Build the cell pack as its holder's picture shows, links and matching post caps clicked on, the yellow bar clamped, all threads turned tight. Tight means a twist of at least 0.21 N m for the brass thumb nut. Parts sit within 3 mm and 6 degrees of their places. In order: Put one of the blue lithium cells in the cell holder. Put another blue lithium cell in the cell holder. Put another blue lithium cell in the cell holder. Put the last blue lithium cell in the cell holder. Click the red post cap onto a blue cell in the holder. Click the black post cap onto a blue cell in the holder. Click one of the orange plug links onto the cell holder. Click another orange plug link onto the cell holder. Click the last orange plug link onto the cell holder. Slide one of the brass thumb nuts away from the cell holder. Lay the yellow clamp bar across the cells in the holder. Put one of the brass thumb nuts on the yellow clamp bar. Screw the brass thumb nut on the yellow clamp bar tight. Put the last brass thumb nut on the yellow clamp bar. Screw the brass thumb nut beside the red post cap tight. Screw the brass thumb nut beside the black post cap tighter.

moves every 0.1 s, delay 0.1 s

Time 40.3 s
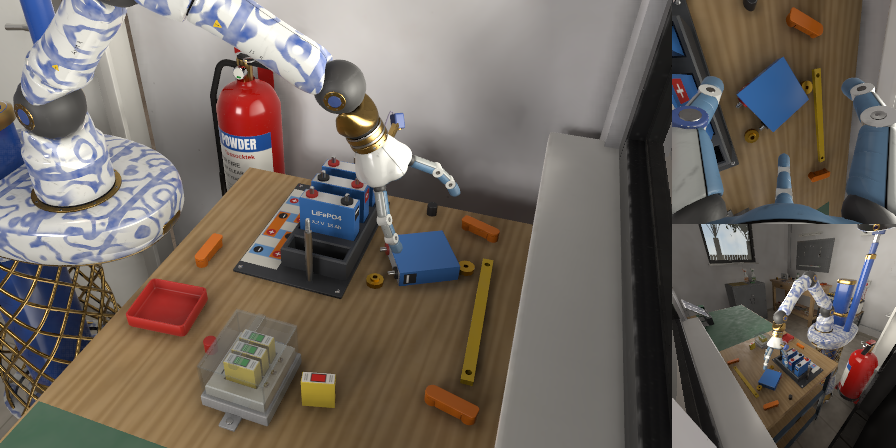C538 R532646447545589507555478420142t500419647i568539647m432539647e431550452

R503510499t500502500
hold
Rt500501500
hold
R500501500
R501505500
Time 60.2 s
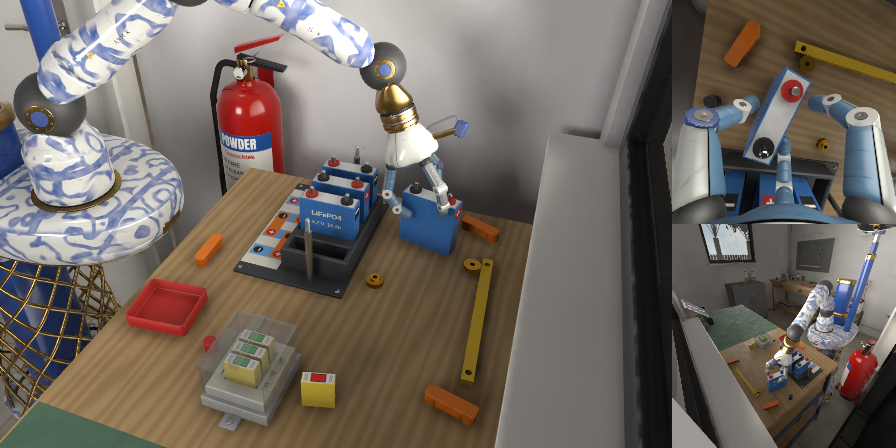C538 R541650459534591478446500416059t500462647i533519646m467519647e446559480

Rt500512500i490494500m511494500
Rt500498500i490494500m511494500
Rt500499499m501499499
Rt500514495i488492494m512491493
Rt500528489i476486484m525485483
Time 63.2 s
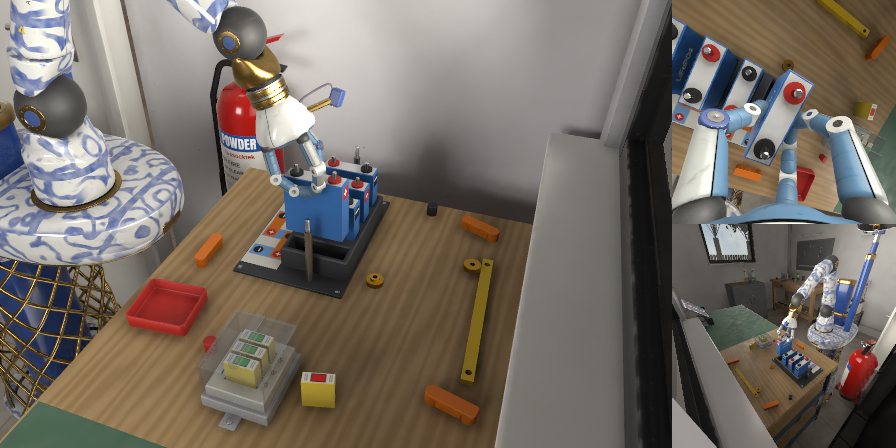C538 R492630443538591486466500406020t500472646i506512641m495512641e402531474

R500499500
hold
hold
R499498501
R500501501501499500500
R501508500
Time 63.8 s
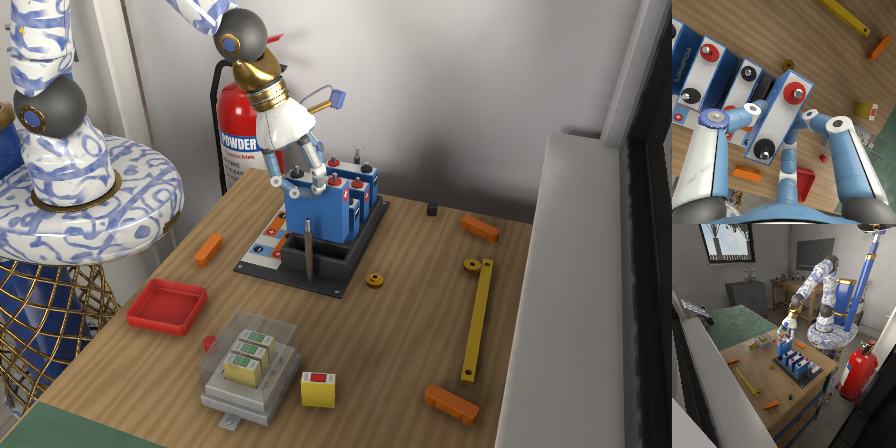C538 R492631443538591486466500406020t500472646i506512641m495512641e402531473

R501514500502498501500
R501518500
R500516500
R499512500
R499506501
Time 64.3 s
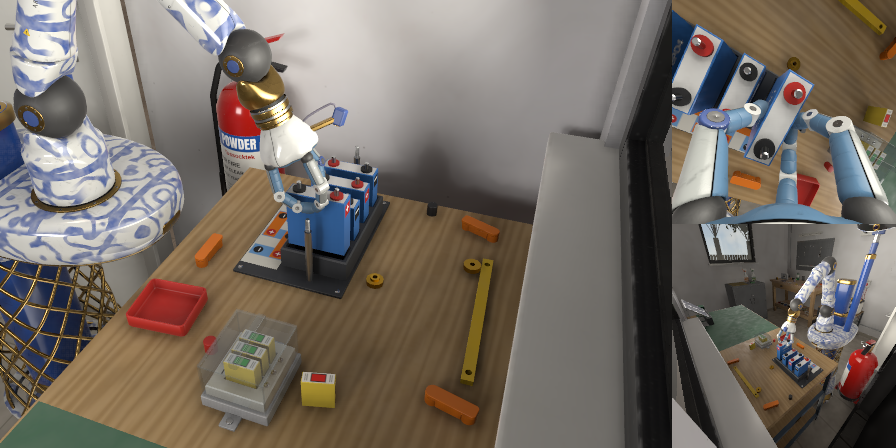C538 R493639443537592489468501405020t500472646i506512641m495512641e407532472

hold
R500500500
hold
hold
R500503500
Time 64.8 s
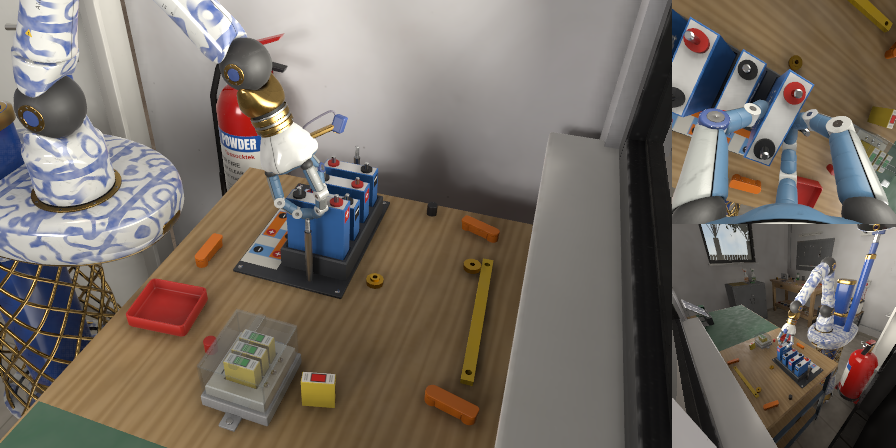C538 R493641443537592489468501405020t500472646i506512641m495512641e408533471

R500510500
R500515500i482480482
R499517500
R499513500
R499507500
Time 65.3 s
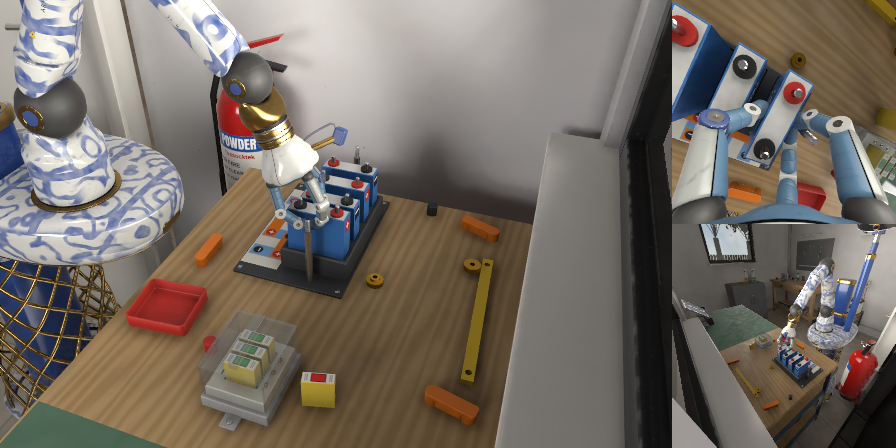C538 R493647443537592489468501405020t500472646i506512641m495512641e412534470

hold
hold
R501501501t500526488i485487488m515484487
R501502501t500509497i495494496m505494496
R500501500t500499500i501500500m499500500
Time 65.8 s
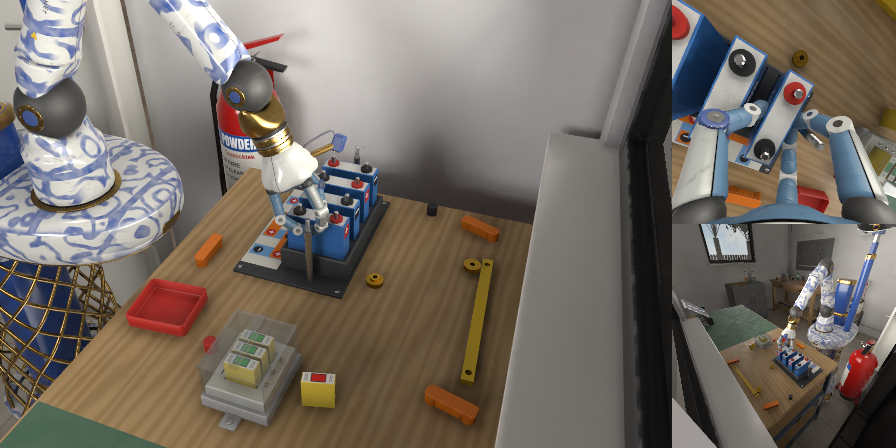C538 R493649443538592489468501405020t500472646i506512641m495512641e413535470

R500499500t500499500i501500500m499500500
R499493501t500498500i501500500m499500500
R498485501500499500500t500498500i502500500m498500500
R493475496499496502500t500495499i508503501m492503501
R489469489497491503500t500493500i518506504m481507504
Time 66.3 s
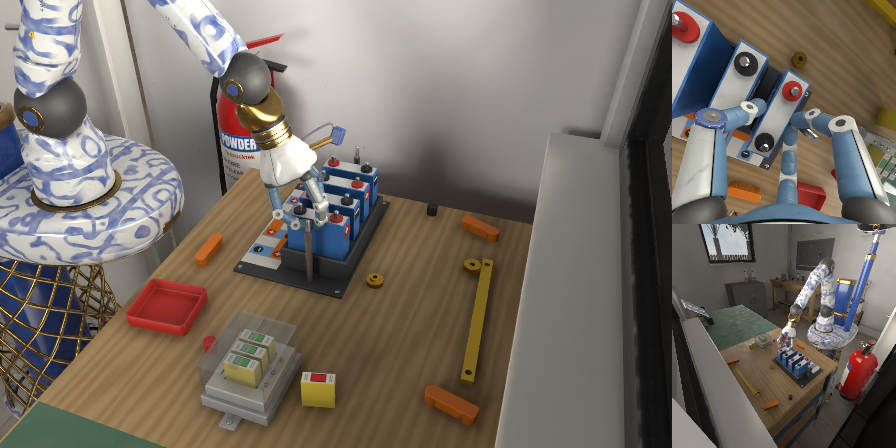C538 R492645443538592489469501405026t500468647i509513641m492513642e411534470

R483471477493482506500t500496500i517504504m480505504
R478478466489474508500t500499500i513502503m486502503
R472491457485468509500t500503500i507500502
R468504452484463510500m497499501
R465515451486461513500i502500501
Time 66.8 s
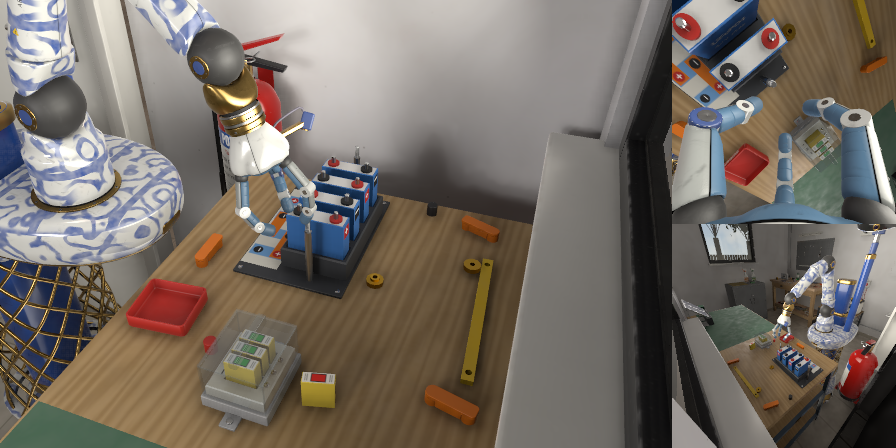C538 R481634426532594487513482403051t500465647i528517646m472518646e401531468

R464522452490461516500
R463525456497461519500
R464526461502463520500e513516460
R468527468504468517500
R474526475504475513500
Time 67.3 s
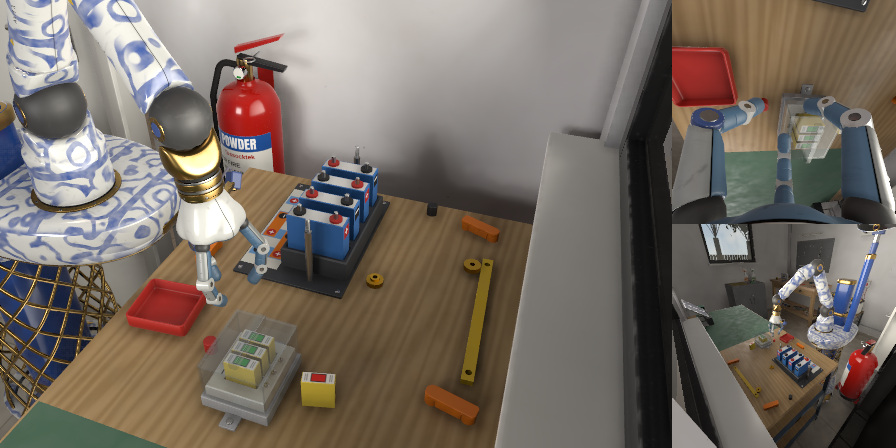C538 R461647403509599495577490438051t500466647i529517647m471517646e406536453

R483521485503484508500
R491515493501492504500
R497508497500497501500
hold
R500500500500500500500
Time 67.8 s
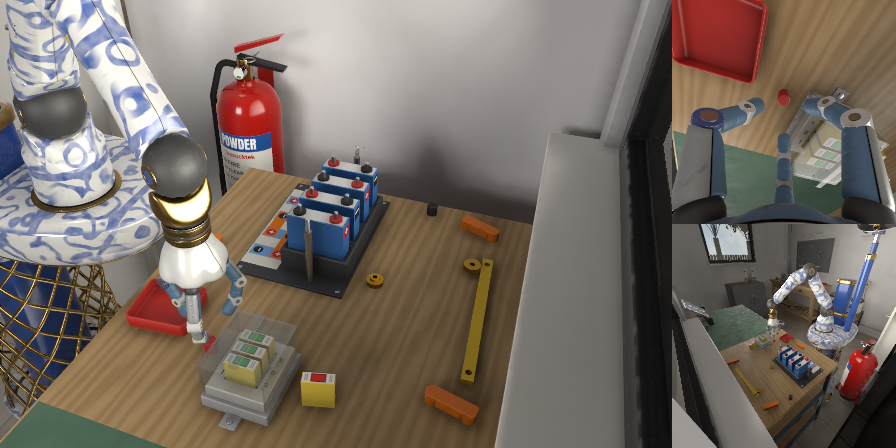C538 R455655397500600500590500455051t500466647i529517647m471517646e410542443

hold
Rt500503500i498498500m502499500
R501504500t500505500i496497500m504497500
R501509501499499500500t500505500i496497500
R501517502499498500500t500504500i496498500m504498500
R500522502500497500500t500504499i494497498m505497499
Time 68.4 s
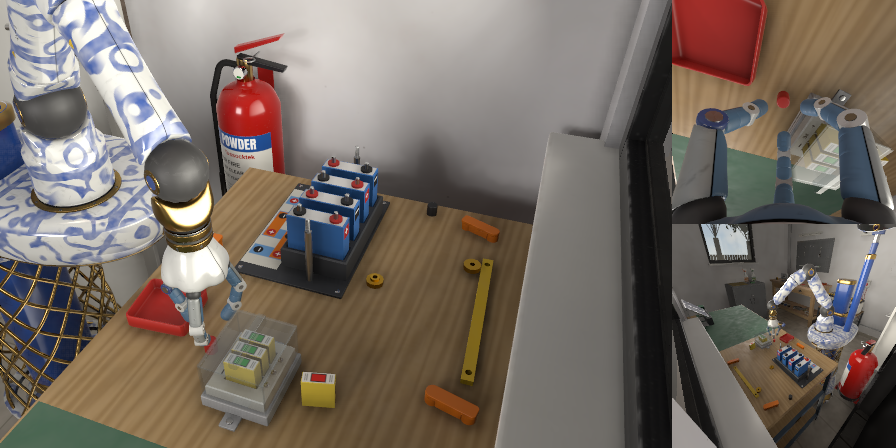C538 R455658397500600500590500456042t500471647i525515647m474515646e410542442

R500523501t500514495i483490492m517490493
R500522501t500503499i496497499m504498499
R500515500t500497501i504502502m497502501
R500508500m492505504
hold
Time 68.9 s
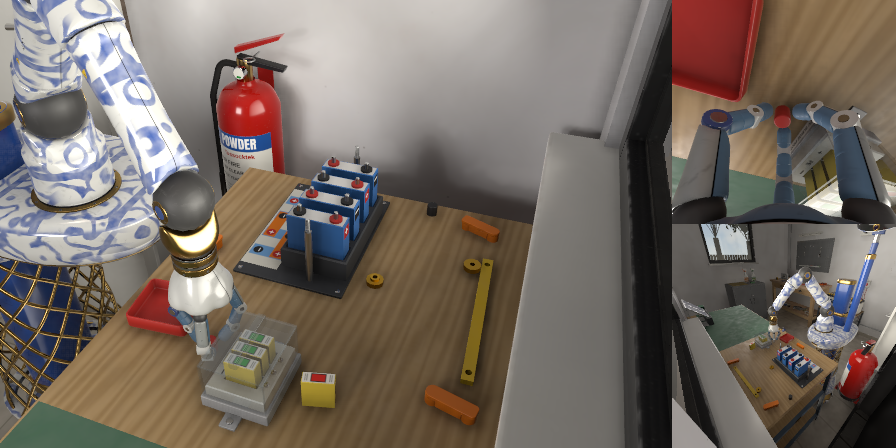C538 R455668398500600500591500458030t500476645i519511645m480511645e414547438

hold
hold
Rt500504501i495498501m505497500
Rt500510501i490495501m510494500
Rt500511500i490494500m510494500
Rt500504499i494496498m506497498
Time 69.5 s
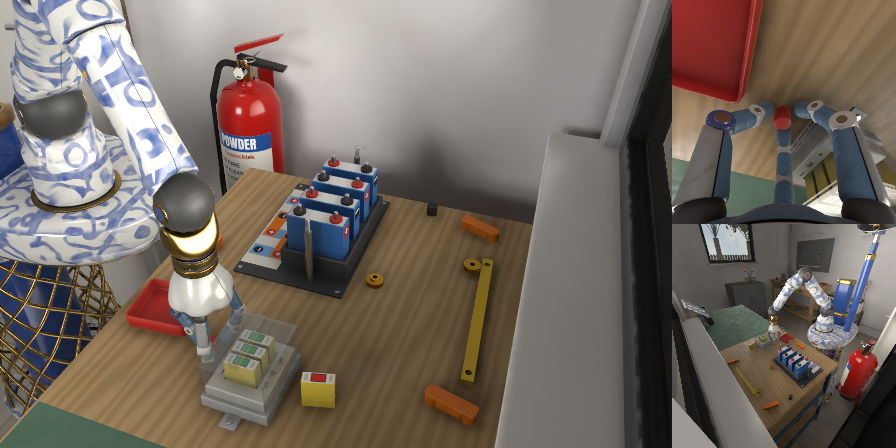C538 R455669398500600500591500458024t500480647i517510648m483510647e415547438

Rt500512494i484491491m516491491
Rt500520489i476486483m524486483
Rt500523488i473485481m527484481
Rt500522488m527484480
R500499500
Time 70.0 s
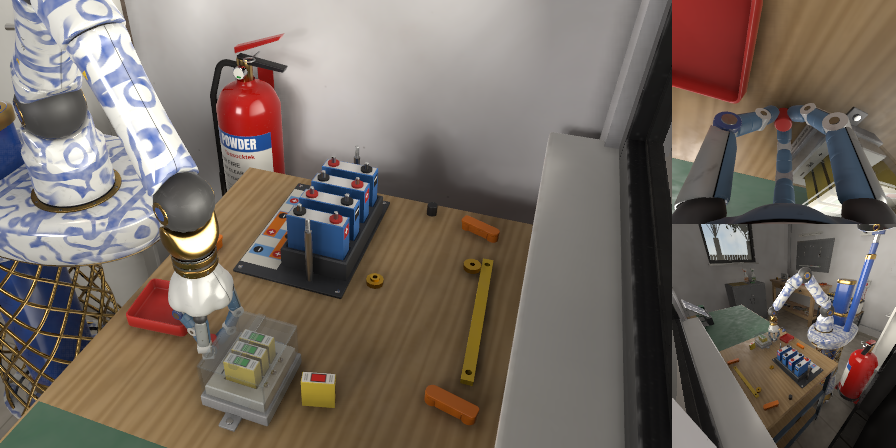C538 R455669398500600500591500458012t500485645i512506645m488508645e414547438

R500496500
R501488500
R501478501
R505467505499499499500
R511459510498499498500
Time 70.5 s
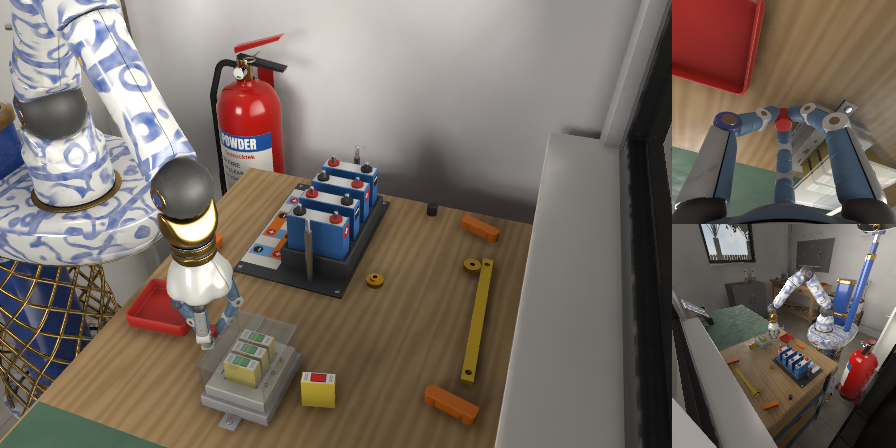C538 R455662398500600500591500458012t500485645i512506645m488508645e413545440

R519457517496499496500
R527460525494499492500t500523486i471485478m529481477
R533464533492499488500
R535469539491499484500
R535474544492499483500
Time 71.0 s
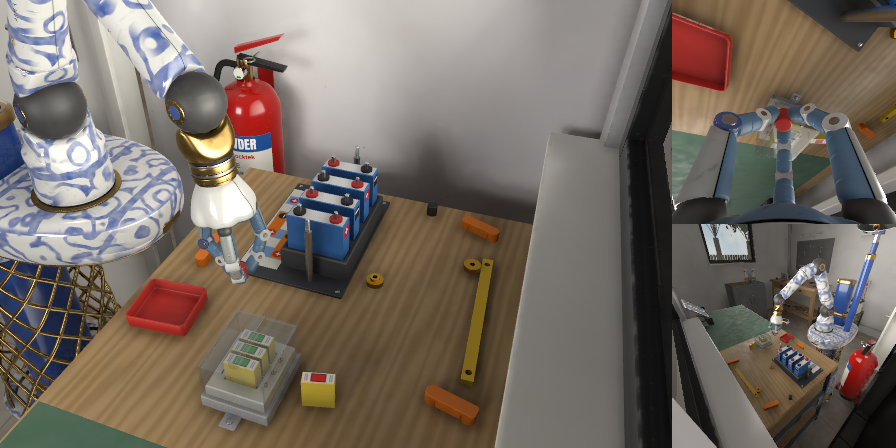C538 R469641411515598489590482461012t500485645i511506645m487507645e405535455

R534476547494498484500
R532480549497498486500
R531484551501498490500
R528489552504497496500
R527493555506497501500i472486479
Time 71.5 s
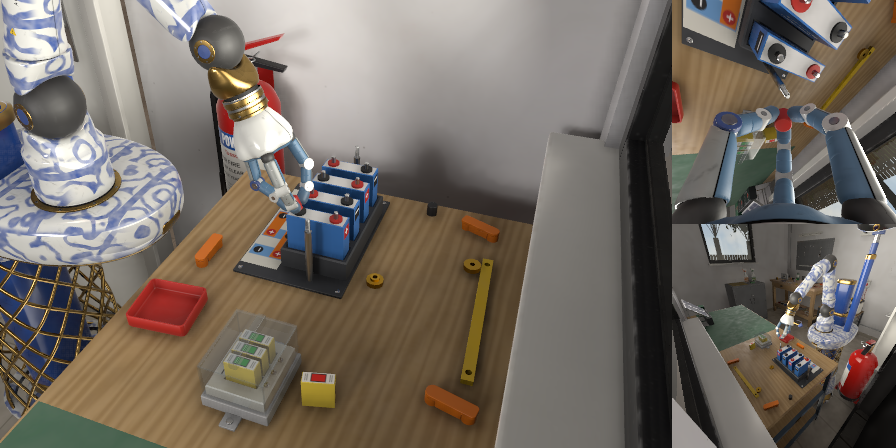C538 R486630437538591484584459465012t500485645i511506645m487507645e397530470

R524498558508497507500
R521500559508498513500
R518502559508498518500
R515503559507498520500
R512504553505498518500
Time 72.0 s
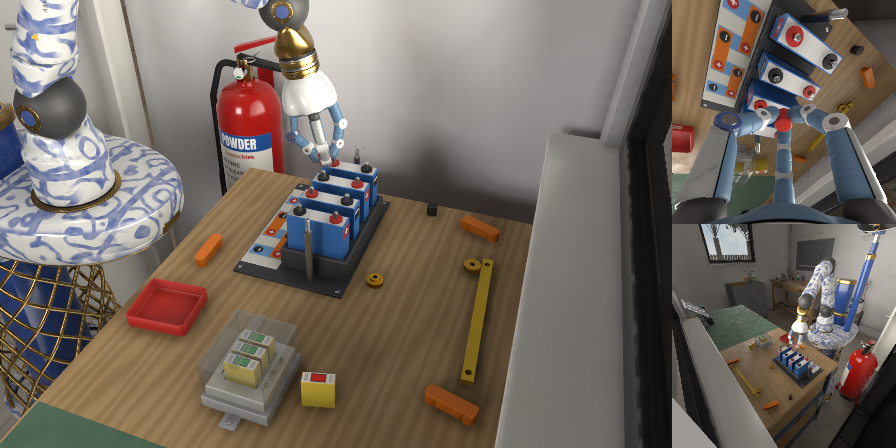C538 R497629468518598496592482465012t500485645i511506645m487507645e409533471

R509504543503498514500
R506504529501499508500
R504504517501500504500
R502504508
R501504502
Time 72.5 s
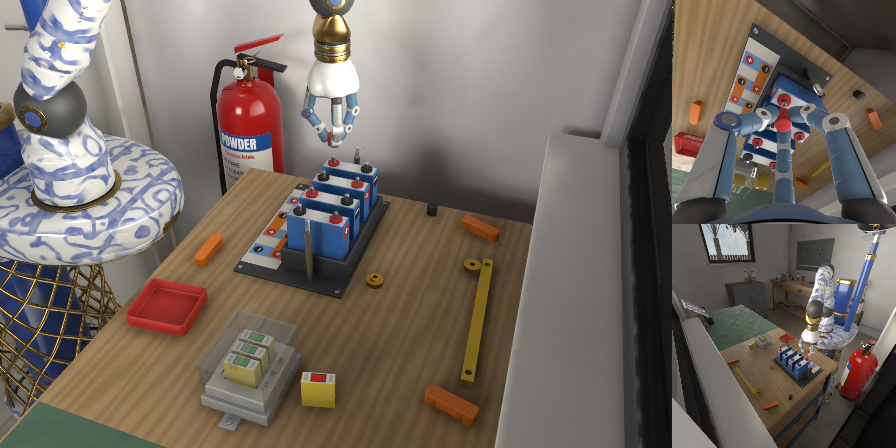C538 R500632486499600499594500466012t500485645i511507645m487507645e424540474

R500504500
hold
hold
R500500500
hold
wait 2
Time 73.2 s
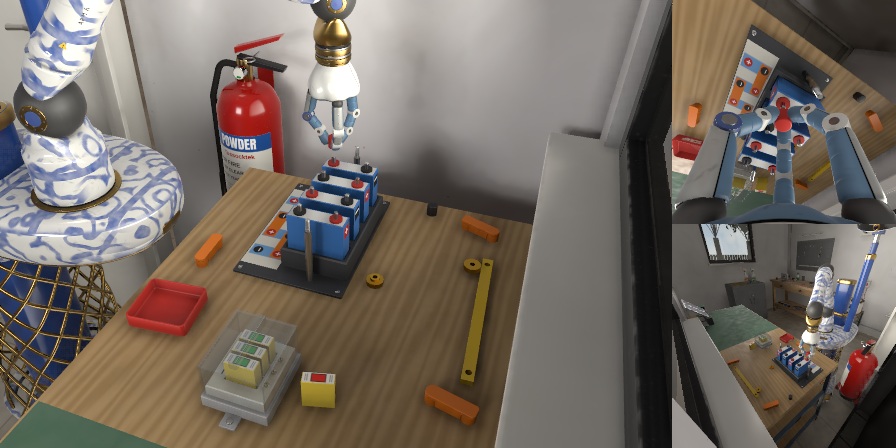C538 R500633486500600500594500466012t500485645i511507645m487507645e425541474

R500504499i472487480
R501509498
R501513498
R500514499
R500510500
R500506500
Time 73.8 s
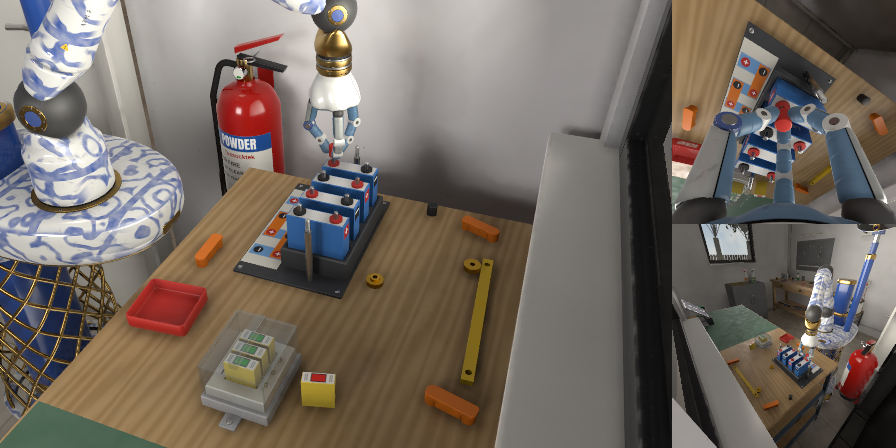C538 R500638485500600500594500466012t500486645i511507645m487507645e427542474

R500503500
R500501500500499501500
hold
R500500500500500500500
hold
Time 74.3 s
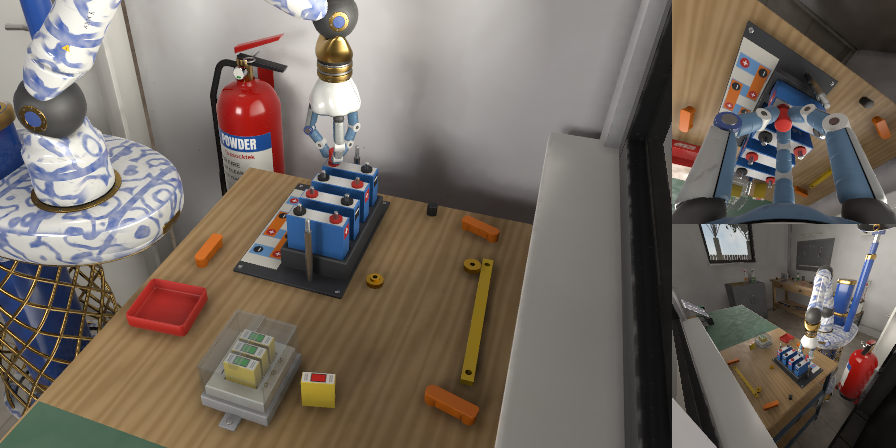C538 R500640486499600500594501467012t500486645i511507645m487507645e428543473

hold
R500504500t499527482i468484474m534479470
R500509500t499531477i464481467m538477462
R500511499t499532476i463481466m539477461
R501513499t499532477
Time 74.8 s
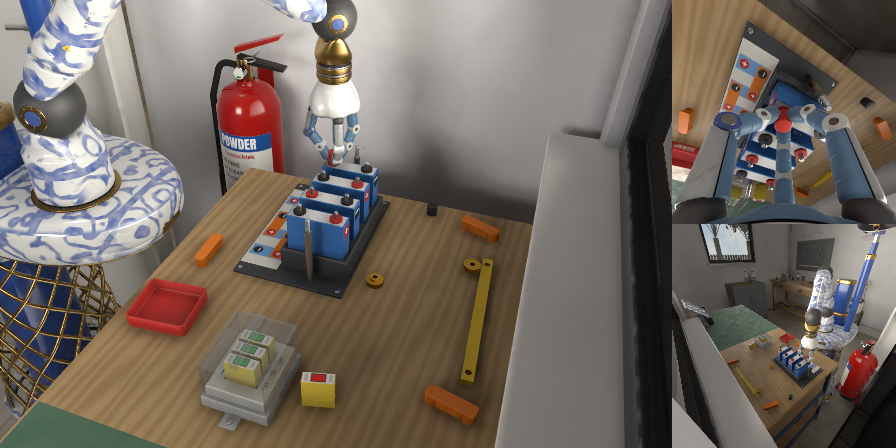C538 R500641486499600500594501466011t500486645i511507645m487507645e428543474

R501514499t500531478i463478464m540477462
R501515499
hold
hold
hold
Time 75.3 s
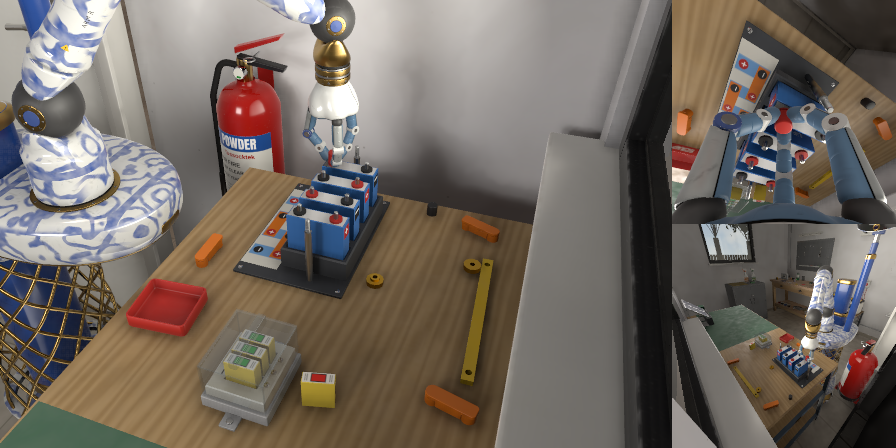C538 R500642486500600500594500466011t500487644i511506644m487508645e428543474

R501507499
R501500499
R501499499
R501498499
hold
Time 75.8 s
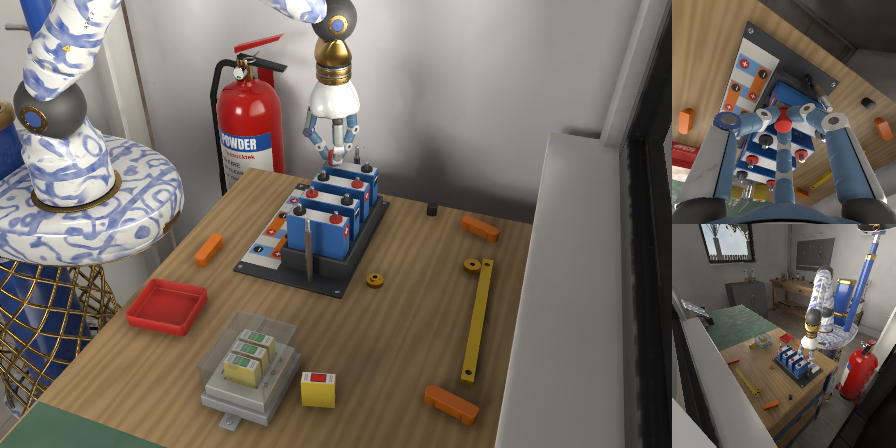C538 R500641486499600500594501466011t500486644i511506645m487508645e428543474

R501498499
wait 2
R501499499t500517491i478488485m523487485
Rt500500499i499500500m501500500
Rt500499500i501500500m499500500
R501498499t500499500i501501500m499501500
R501493499t500500499i501501499m499501499
R504487500500500499500t500499499i501501499m498501499
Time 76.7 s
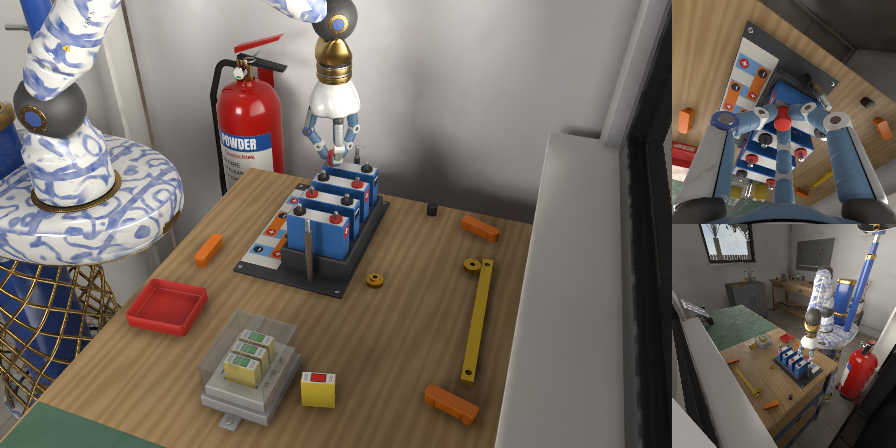C538 R500641486499600500594501466017t500483646i514506646m485508646e428543474

R512481500500501496500t500493499i508506500m492504500
R523480499500501492500t500491500i509506501
R536485499500502487500m494504501
R546493499500503484500t500497501m497502501
R551507498499503487500t500500501i502501501e523517498
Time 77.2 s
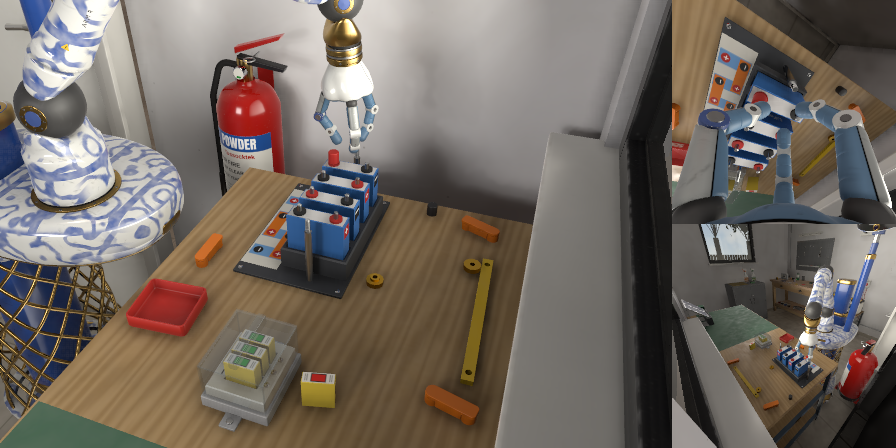C538 R510632485510599500593490465035t500473646i521512646m478512646e427542474

R552521498499502492500
R551535499499502499500
R546543500499503505500
R539544499498502506500
R532539499498502504500
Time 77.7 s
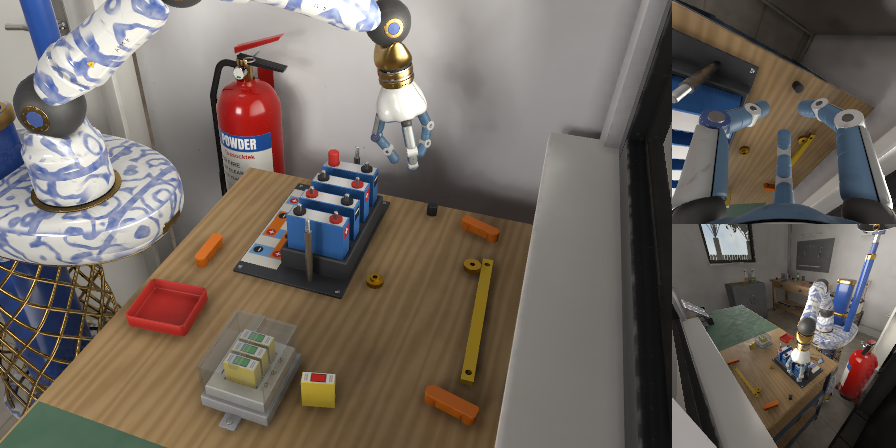C538 R536644485518598498590483461037t500473646i523513647m477513647e447561475

R522527500499501502500
R514518500
R507509499
hold
R500500500
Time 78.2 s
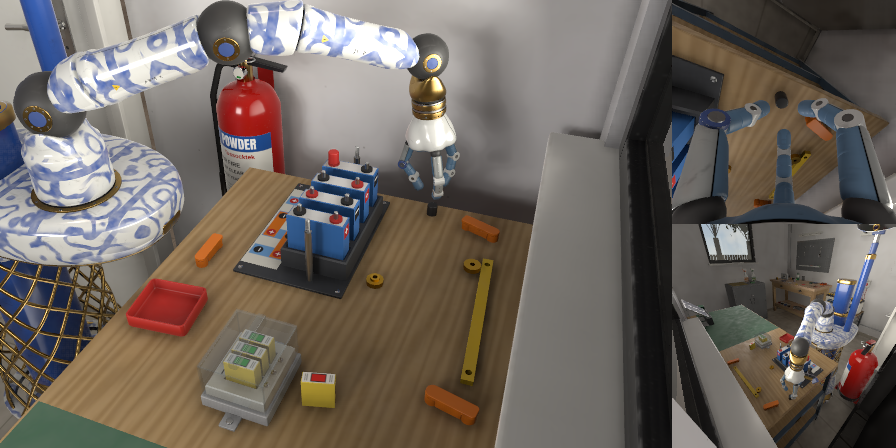C538 R547657485513599496590486460037t500473646i523513647m477513647e459582479

hold
R500501500
R500507499500501500500
R501514498
R501521498
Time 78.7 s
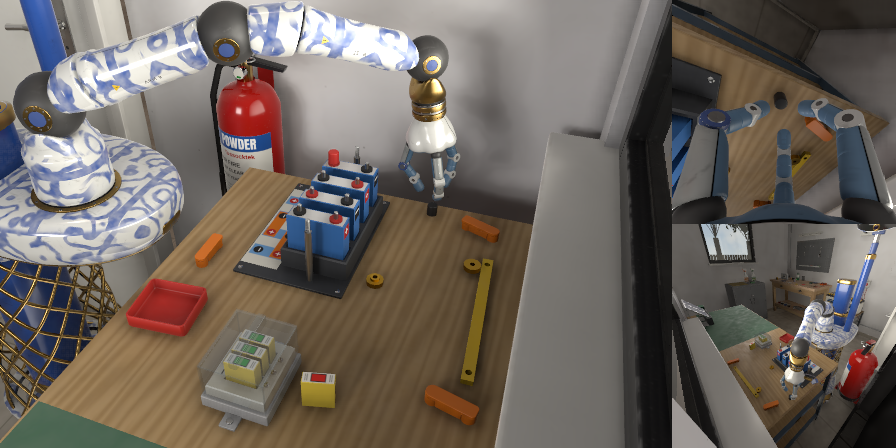C538 R547659485513599495590486459037t500473646i523513647m477513647e459582479

R501524499
R500519500
R500511500
hold
hold
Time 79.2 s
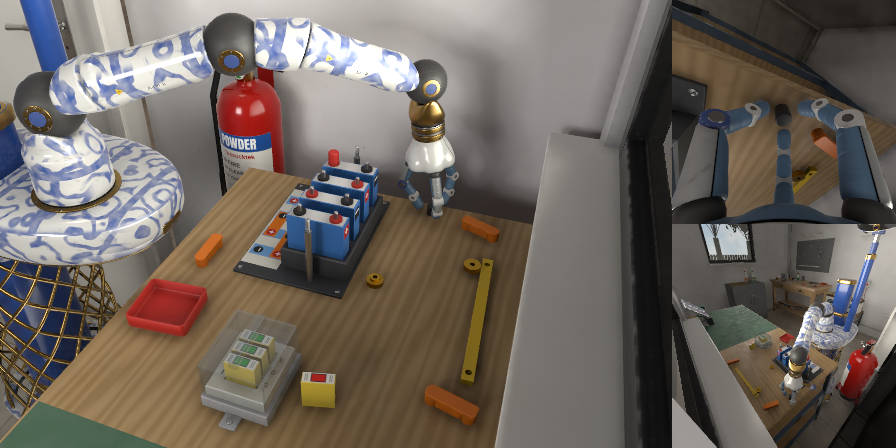C538 R547668484513599495590486459037t500473646i523513647m477513647e461586479

hold
Rt500503500i497499500m502499500
Rt500508500i493496500m507496500
R500500500t500512500i489494500m510494500
Rt500503499i496498498m504498498
Rt500511496i486492493m514492493
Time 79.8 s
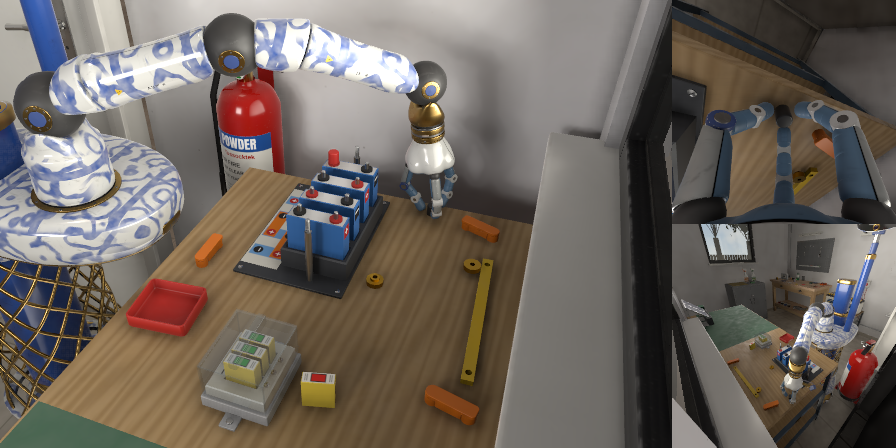C538 R547669484513599495590486459025t500480647i518510647m482510647e461586479

Rt500504500i497498500m503498500
Rt500508497i491494496m509495496
Rt500516491i480488487m520488487
Rt500524484i470483476m529483476
R500497500t500523486m528484478
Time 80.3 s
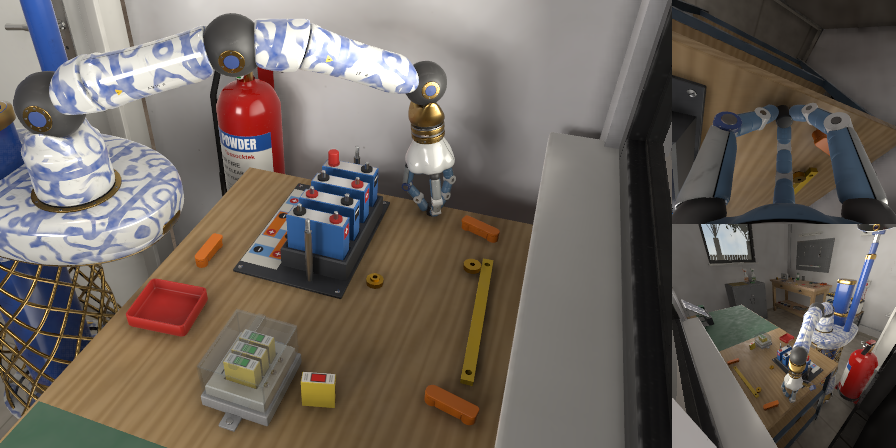C538 R547669484513599495590486459014t500485646i513508645m487508645e461586479

R499493500t500522487
R497484499i472483478
R494475497
R488465493500500498500
R480459489501499496500
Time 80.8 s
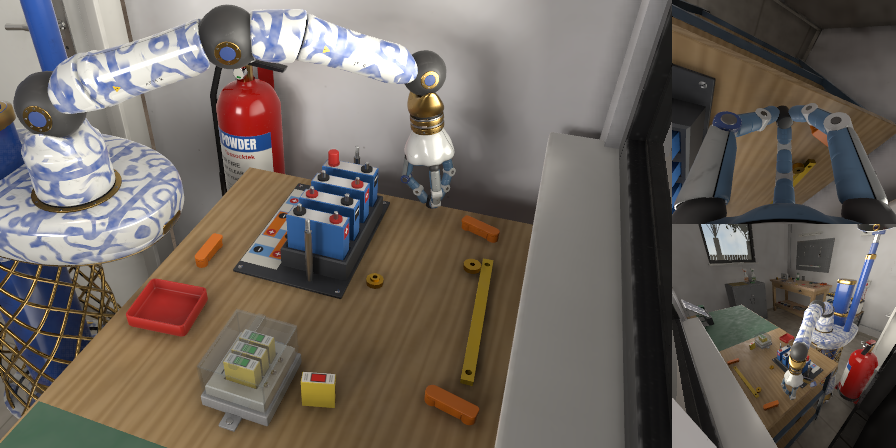C538 R546662484514599495590486459013t500486645i513507645m488508644e459581478

R472454484501499494500
R466454481500499491500
R461457478500498488500
R457462476499498486500
R453471474498499490500
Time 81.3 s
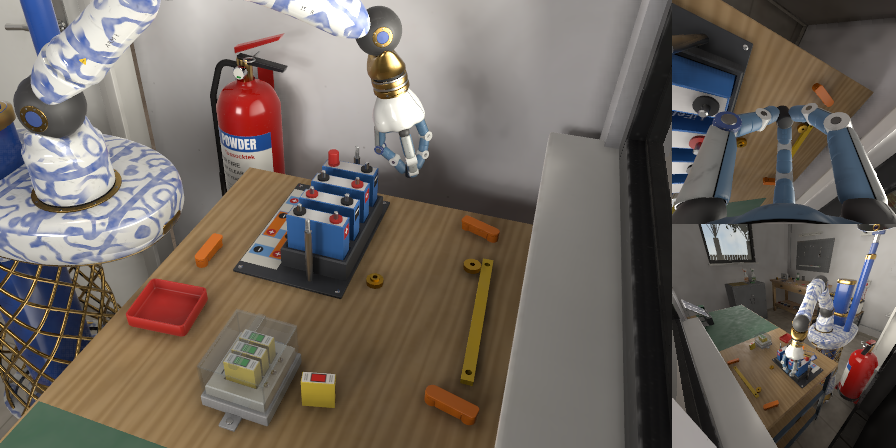C538 R532639475529596497588472461013t500486645i513507645m488508644e438551471

R450479473498499497500
R449488470499498507500t500521487i471484477
R450495470500498516500
R451501470502498522500
R453504471503498524500
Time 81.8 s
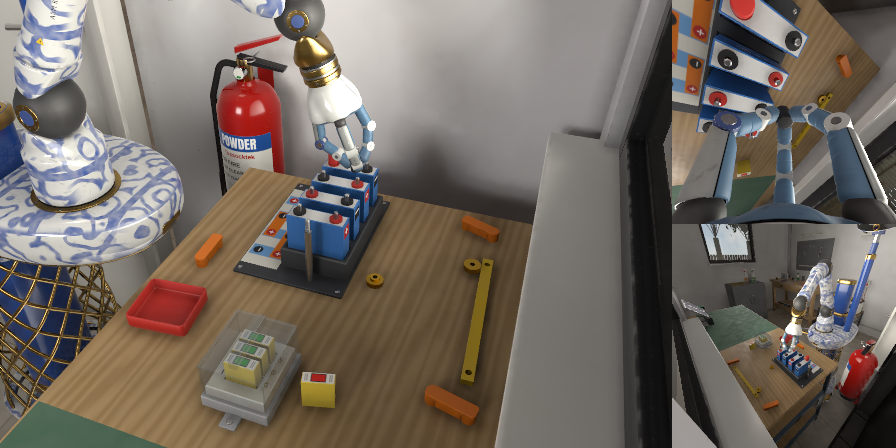C538 R506629459530595496589471464013t500486645i513508645m488508644e414535468

R461505476503499520500
R470505482502499514500
R480505489501499509500
R489505494
R496505498
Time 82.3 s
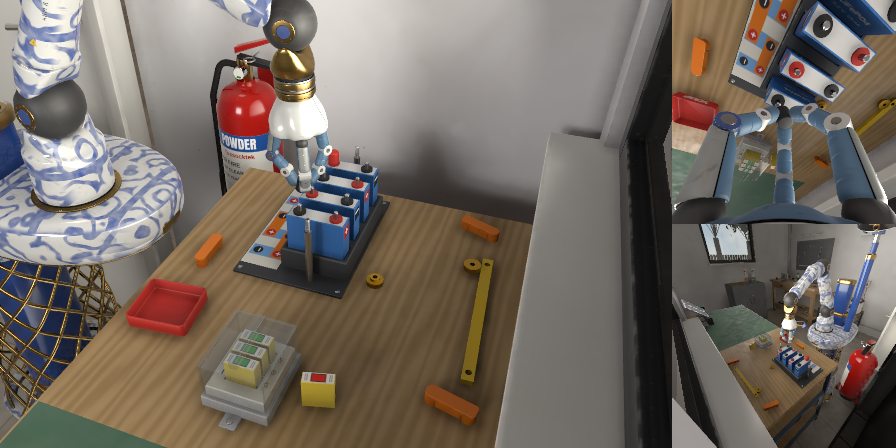C538 R487631448502600499594498466013t500486645i512508645m488508645e413536464

R499504499
R501503500
hold
R500500500
hold
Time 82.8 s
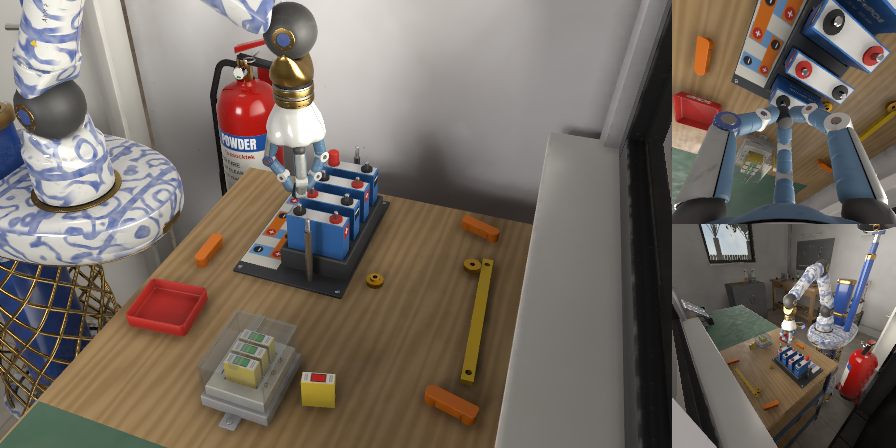C538 R486633447500600499594500466013t500486645i512508645m488508645e413536463

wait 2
R500500500500500498500
R499501500500500495500
R498501500499500491500
R498502500498500488500
R498504500499500490500
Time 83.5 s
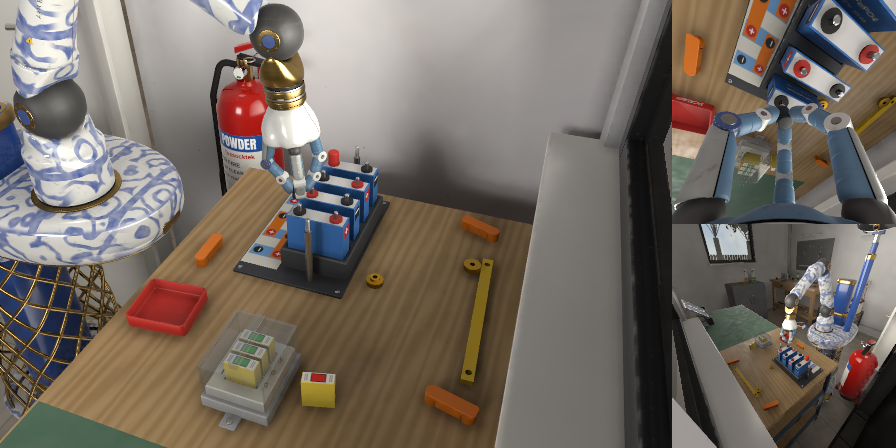C538 R486633447510600499593490466013t500486645i512508645m488508645e410535464

R499506500499500494500
R500508500
R500509501500500499500
R500508500
R500505500
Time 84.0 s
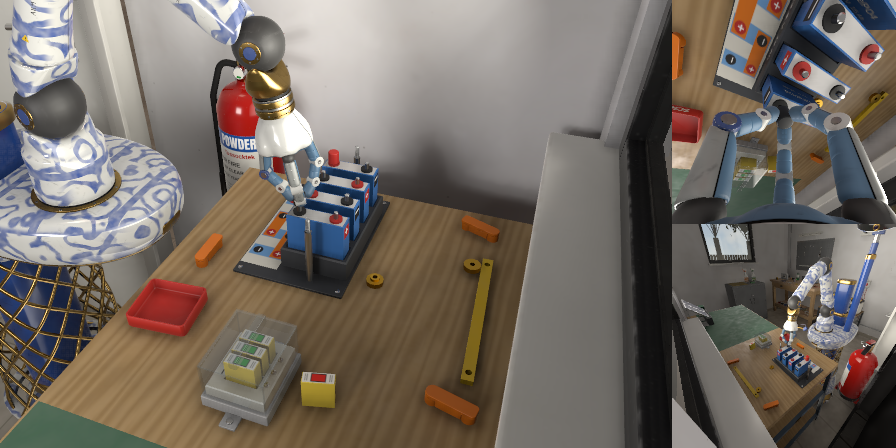C538 R486637448518598498592483466013t500486645i512508645m488508645e407533466

hold
R499501500
hold
R500500500
R500500500t500524485i467482471m531482474
R500505500t500529480i463479463m536479466
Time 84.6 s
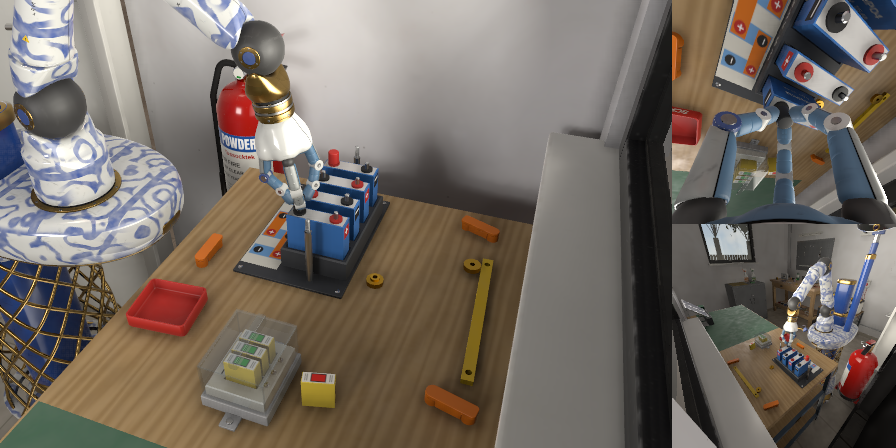C538 R486638447518598498592482466013t500486645i512508645m488508645e407533465

R500509500i462479462m536479465
R500510500m537479465
R500511500i463479463
R501513500
R501513500t500530479i464477466
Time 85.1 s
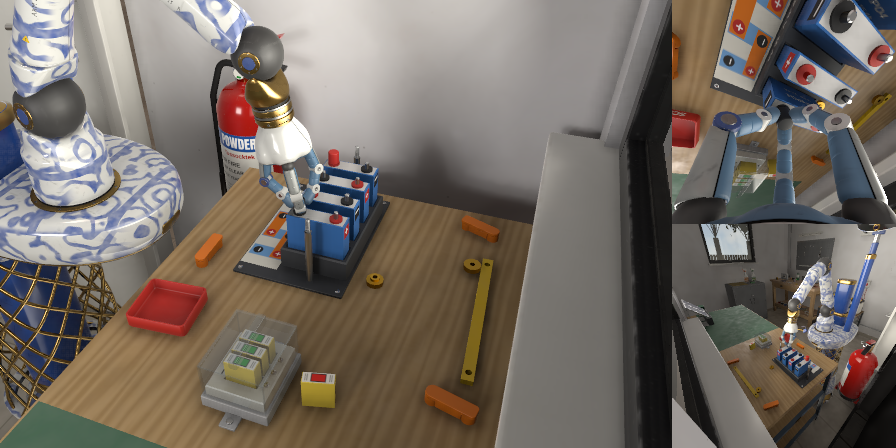C538 R486641448518598497592482466012t500486644i511509644m488508644e408534465

hold
hold
hold
R501505499
R501501499
R502499499
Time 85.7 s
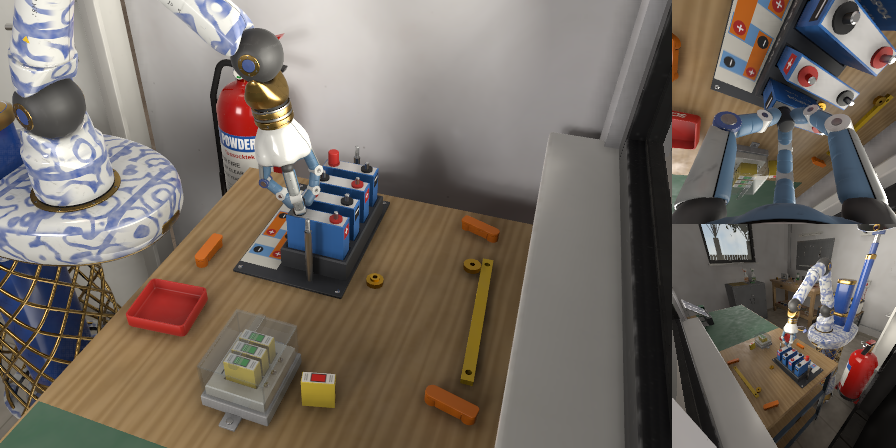C538 R485641448518598498592482466012t500488643i511510644m488508644e408534465

R502498500t500528481i464476464m536477465
R502498500
hold
hold
R501497500
hold
R501497500
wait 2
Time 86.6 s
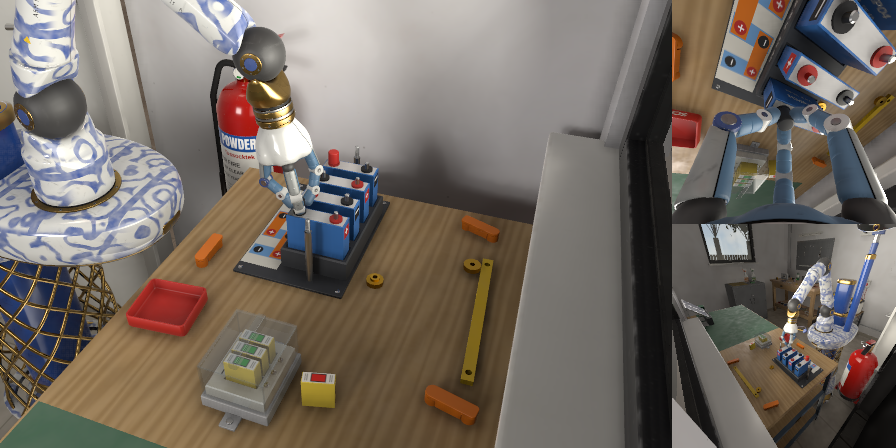C538 R485641448517598498593483466012t500487644i512509645m487507644e408534465

R501498500t500516491i478486485m522488486
Rt500501500i499500500m501500500
Rt500499500i501500500m500501500
R501497500t500499499i501501499m499501499
R502493500t500499499i501501499
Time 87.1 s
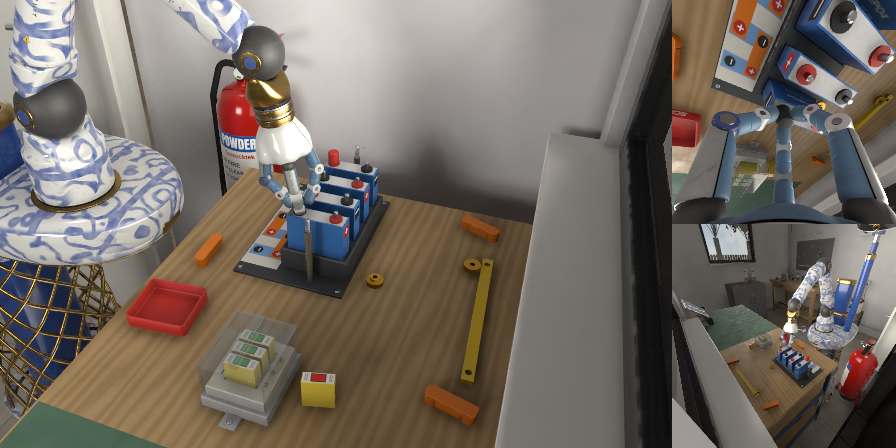C538 R486640448518598498592483466017t500484645i513510646m485508646e408534465

R503488502500502499500t500499499i502501499m499501499
R511483505499507497500t500493500i508504501m493505501
R520480510499512494500t500490501i508503501
R533482515501519489500t500491502i507502501m494504502
R542486520503525485500t500497501m496502501
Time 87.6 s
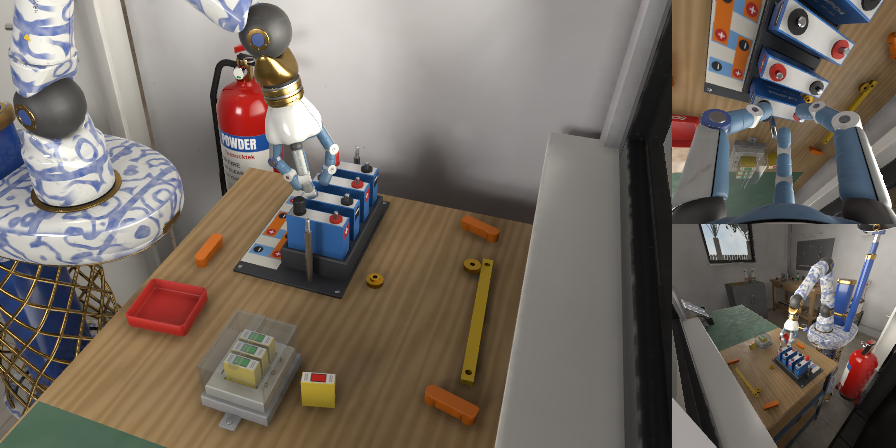C538 R492632451524597494586476454033t500474645i520513646m480512646e407533467

R550493524507528483500t500500501i502500500
R553500526511529482500
R553510525513528484500i501500500
R552518524512527487500
R552527524509527491500
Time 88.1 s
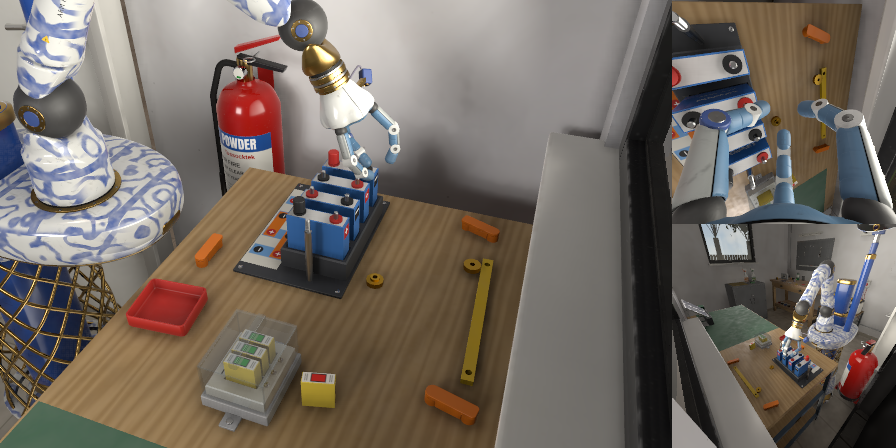C538 R520632463546589491543469415037t500473647i523513646m477513646e417537472

R551533524505527494500
R549536524500528494500e549542548
R548536523496528493500e545550556
R543532522495525491500e537554555
R536526519495520490500e527552546
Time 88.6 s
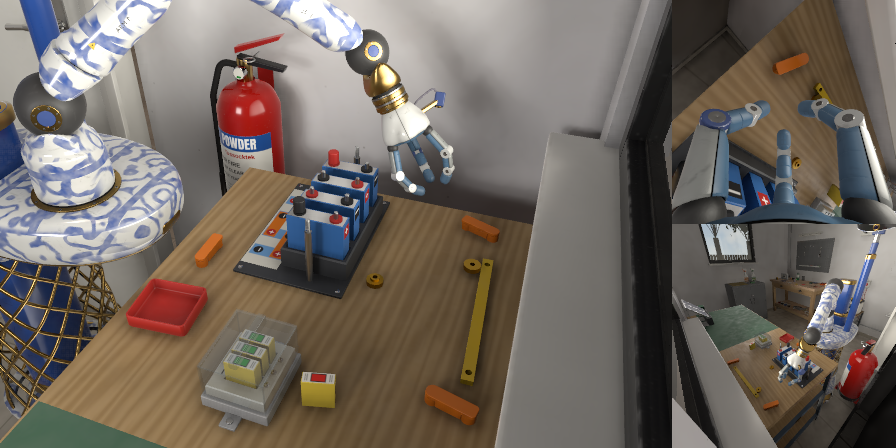C538 R546649476546583470493470405037t500473647i523513646m477513646e442556492

R525518513496514491500e517540531
R515512508497508493500
R507506503499504496500
hold
hold
